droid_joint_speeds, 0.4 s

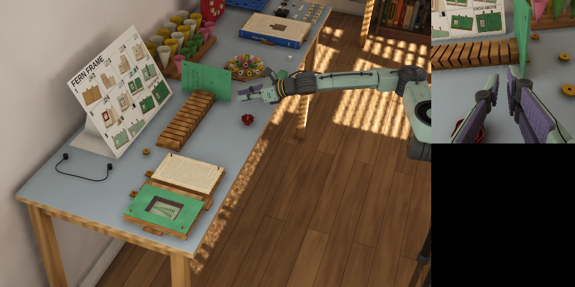R joints 81 87 -91 112 42 -39 -122, 864 -184 74, 90 3 -44, -1 -99 -10, 12. Torso joints 603. Base. Camera 330 1406 1220, 29 -72 -63, -92 -38 1

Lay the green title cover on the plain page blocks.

[-0.14, 0.13, -0.13, -0.39, 0.20, 0.22, -0.32, 0.90, -0.008, 0.000, 0.000, 0.000]
